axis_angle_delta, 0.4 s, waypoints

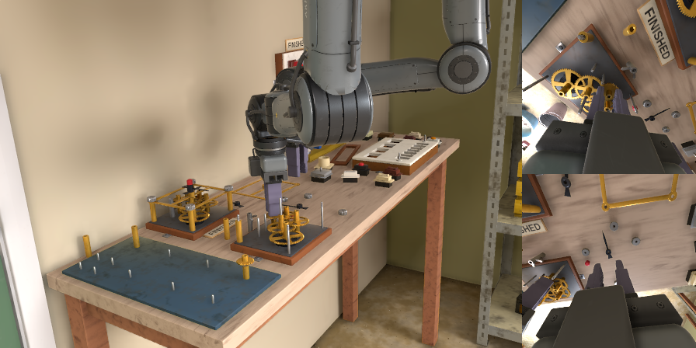R 359 -188 89, 0 0 -100, 1 -100 0, 26. L 322 -21 56, 0 0 -100, 69 -72 0, 19. Base. Camera -260 836 455, 55 -78 -30, -82 -56 -6

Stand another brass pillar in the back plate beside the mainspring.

right position: 0.1 0.6 0.2
left position: 2.7 2.7 2.3; rotation: 0.24 -0.25 -0.94 4.6; gripper: 2.9
base: 0.0 0.0 0.0
